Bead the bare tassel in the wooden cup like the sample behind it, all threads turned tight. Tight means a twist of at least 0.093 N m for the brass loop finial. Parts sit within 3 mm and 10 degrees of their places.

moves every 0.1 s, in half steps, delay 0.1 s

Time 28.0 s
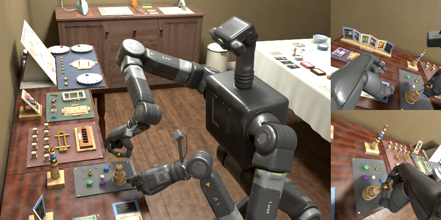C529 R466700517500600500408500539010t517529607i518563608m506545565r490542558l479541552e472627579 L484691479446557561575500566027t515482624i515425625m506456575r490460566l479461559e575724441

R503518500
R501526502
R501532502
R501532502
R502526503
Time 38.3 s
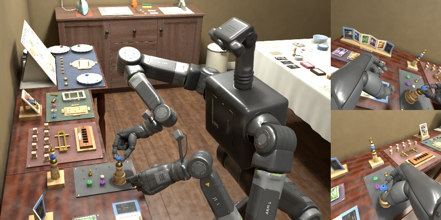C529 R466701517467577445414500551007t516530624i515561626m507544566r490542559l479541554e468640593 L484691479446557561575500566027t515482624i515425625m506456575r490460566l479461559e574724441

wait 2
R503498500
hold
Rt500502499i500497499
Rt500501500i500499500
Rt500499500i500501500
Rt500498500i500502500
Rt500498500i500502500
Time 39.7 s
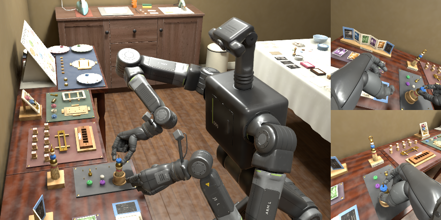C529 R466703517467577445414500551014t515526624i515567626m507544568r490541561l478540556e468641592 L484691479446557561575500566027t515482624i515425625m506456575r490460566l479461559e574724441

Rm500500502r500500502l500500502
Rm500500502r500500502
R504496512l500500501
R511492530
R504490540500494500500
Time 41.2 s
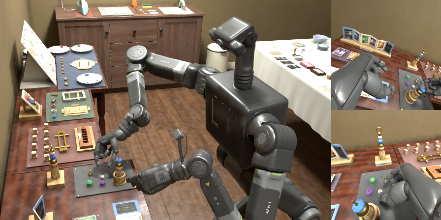C529 R451716524491577436401500515014t515526624i515567626m507543574r490540566l478539559e476649624 L484691479446558561575500566027t515482624i515425625m506456575r490460566l479461559e574724441

R501516494
hold
hold
hold
R501508492e500528500
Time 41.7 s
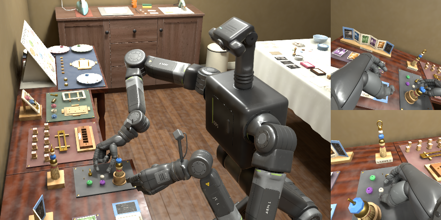C529 R450719523491576436401500515014t515526624i515567626m507543574r490540566l478539559e475652621 L484691479446557561575500566027t515482624i515425625m506456575r490460566l479461559e574724441

R502516483e501560502
R506518478500498500500e513602510
R503512488e531628524
R497510502500500500500e539614528
R495510509500502500500e531574517
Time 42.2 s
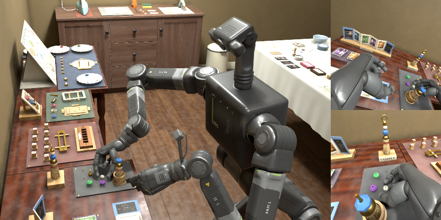C529 R451723519492577437401501514014t515526624i515567626m507543574r490540566l478539559e477670623 L484691479446557561575500566027t515482624i515425625m506456575r490460566l479461559e574724441

R495506504e516536508
hold
hold
Rt499500500i499499500
Rt500504500i500495500
hold
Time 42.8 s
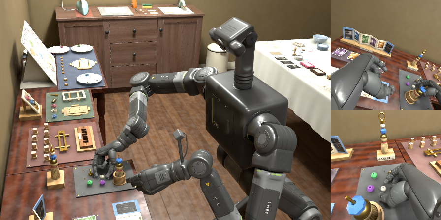C529 R449724520491577437401500514014t515526624i515567626m507543574r490540566l478539559e481680625 L484691479446557561575500566027t515482624i515425625m506456575r490460566l479461559e574724441

Rt500504500i501494500
Rt499504500i500494500
Rt499504500i500494500
Rt499504500i500493500
Rt500501500i501497499
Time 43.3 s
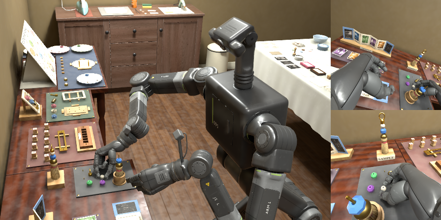C529 R450724520491577436401500514005t515531624i516560626m507543574r490540566l478539559e481680625 L484691479446557561575500566027t515482624i515425625m506456575r490460566l479461559e574724441

R503500500t500505498i501493497r500500499
Rt501509497i502490496m500500497r500500497l501500497
Rt500512496i502488496
R502494499t499508498i501493498m500500497r500500497
R502486499t499505499i500496499m500500497r500500497l501500498
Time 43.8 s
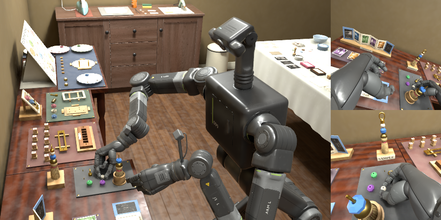C529 R450724520491577437401501514003t516533624i516557625m507544571r490540563l479539557e481680625 L484691479446557561575500566027t515482624i515425625m506456575r490460566l479461559e574724441

R503476498m500500497l500500498
R503470500m500500497r500501498
R508458501l500501499
R521442504
R537424509
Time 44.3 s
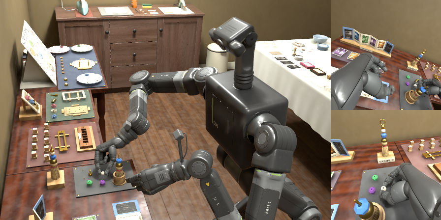C529 R450719520491577437401501514003t515532624i516558626m507544568r490541560l479540555e481678626 L484691479446557561575500566027t515482624i515425625m506456575r490460566l479461559e574724441

R553412512
R558410513t501505498i501495498r500501499
R560410511t501507498i501493498m500500499l500500499
R548426503t501508498i501492498m500501498r500501498l500501498
R533450490t500509497i501492497m500500497r500501498
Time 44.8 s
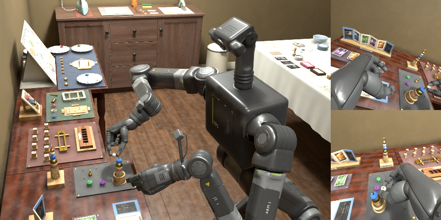C529 R462698523491577436401500515003t516532624i516557625m507544567r490542560l479540554e479670627 L484691479446557561575500566027t515482624i515425625m506456575r490460566l479461559e574724441

R518474484500500500500t501510497i502490496m500500497r500501498l500501498
R507490489t500506498i501494498m500500498
Rt500505499i501496499m499500500l501500500
Rm500500502r500499501l501499501
Rt500505499
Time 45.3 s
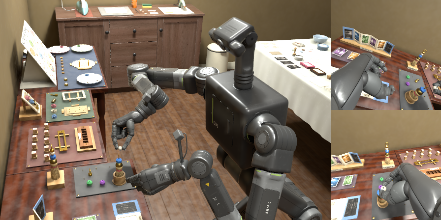C529 R467692521491577437401500515003t516532624i516557625m507544564r490543557l478542552e476668623 L484691479446557561575500566027t515482624i515425625m506456575r490460566l479461559e574724441

R502498499m500500502r500499502l500499501
R500498490
R496500482
R496500478
R496502482
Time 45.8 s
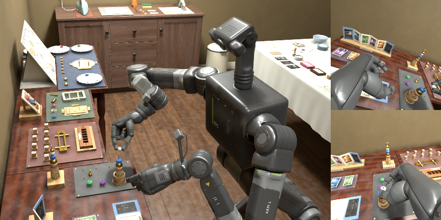C529 R466692520491577436401500515004t516532624i516558626m506544566r490541559l478540553e476668621 L484691479446557561575500566027t515482624i515425625m506456575r490460566l479461559e574724441

R499502488
R502506496
R502506499
R501508502
R501508502
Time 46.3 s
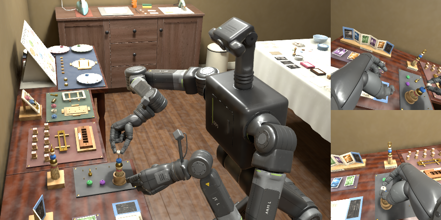C529 R466693517491577437401500515004t516532624i516558626m506544566r490541559l478540553e475669619 L484691479446557561575500566027t515482624i515425625m506456575r490460566l479461559e574724441

R501508502
R502506499
R502508499
R503512500e501500502
R501514502
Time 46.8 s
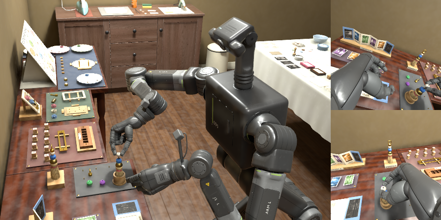C529 R465696517491577437401500515004t516532624i516558626m506544566r490541559l478540553e475670619 L484691479446557561575500566027t515482624i515425625m506456575r490460566l479461559e574724441

R501508502
hold
hold
Rt501505499i500496499l500500501 L501500502
Rt500502499i500498499 L498508517501496502500
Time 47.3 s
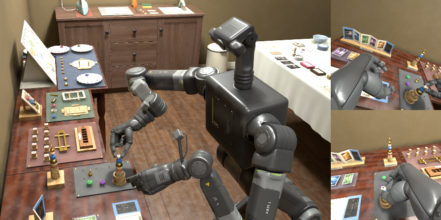C529 R466698517491577436401500515004t516532624i516558626m506544566r490541559l478540553e475670619 L484691479446557561575500566027t515482624i515425625m506456575r490460566l479461559e574724441

Rt500499500i501500500l500500499 L494518535502492503500
R500498500i500501500l500500499 L489528560504486505500
R500498503t500498500i500502500 L484538576505484503500
R499494518t500498500i499502500 L479544590507482505500e502534593
R499492534501500502500t500497500i500504500 L479548593505480506500e500522568
